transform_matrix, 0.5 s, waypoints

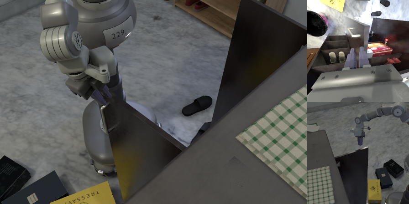R 498 -317 1225, 9 27 -96, -24 94 25, 14. Camera 988 -580 1882, -46 42 -78, 68 73 -1
matrix: -0.968 -0.238 0.086 0.498 -0.206 0.939 0.274 -0.317 -0.146 0.248 -0.958 1.225; gripper: 0.014

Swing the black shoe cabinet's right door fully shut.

matrix: -0.946 -0.307 0.107 0.521 -0.253 0.901 0.353 -0.313 -0.204 0.307 -0.930 1.167; gripper: 0.001
